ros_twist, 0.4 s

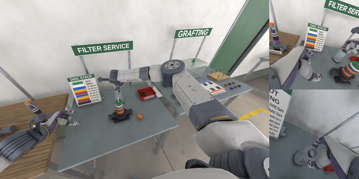R 708 -87 156, 0 0 -100, 97 -26 0, 56, tips 15 11 124, 24 82 125, 6 83 125, -10 40 66, -21 39 60. L 515 192 192, 26 -72 -64, -94 -33 -1, 49, tips 15 -3 124, 15 -90 126, 6 -43 74, -10 -40 66, -21 -39 60. Base. Camera 130 -29 649, 71 -26 -65, -34 -94 0

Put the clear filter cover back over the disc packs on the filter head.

right_twist: {linear: {x: 0.000, y: 0.000, z: 0.000}, angular: {x: 0.00, y: 0.00, z: 0.00}}
right_gripper: {position: 0.034}
right_thumb: {thumb_x: 0.000, thumb_y: 0.032, thumb_z: 0.001}
right_index: {index_x: 0.000, index_y: -0.031, index_z: 0.000}
right_middle: {middle_x: 0.000, middle_y: -0.030, middle_z: 0.000}
right_ring: {ring_x: 0.000, ring_y: 0.000, ring_z: 0.000}
right_little: {little_x: 0.000, little_y: 0.000, little_z: 0.000}
left_twist: {linear: {x: 0.000, y: 0.000, z: 0.000}, angular: {x: 0.00, y: 0.00, z: 0.00}}
left_gripper: {position: 0.048}
left_thumb: {thumb_x: 0.000, thumb_y: 0.000, thumb_z: 0.000}
left_index: {index_x: 0.000, index_y: 0.000, index_z: 0.000}
left_middle: {middle_x: 0.000, middle_y: 0.000, middle_z: 0.000}
left_ring: {ring_x: 0.000, ring_y: 0.000, ring_z: 0.000}
left_little: {little_x: 0.000, little_y: 0.000, little_z: 0.000}
cmd_vel: {linear: {x: 0.000, y: 0.000}, angular: {z: 0.000}}
